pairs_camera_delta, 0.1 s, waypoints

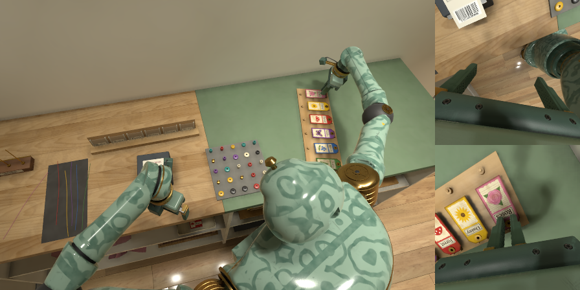R 490 -250 1235, -19 46 87, 29 -82 49, 12. L -149 186 792, -2 50 86, 92 34 -18, 110. Base. Camera 964, 2 -51 -86

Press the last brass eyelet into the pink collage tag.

R: position x=+0 y=+0 z=+0 rotation rx=+0.1 ry=-0.1 rz=-0.2 grip=-12 | L: position x=+0 y=+0 z=+0 rotation rx=-0.1 ry=-0.2 rz=-0.5 | base forward=+0 left=+0 turn_left=+0.0
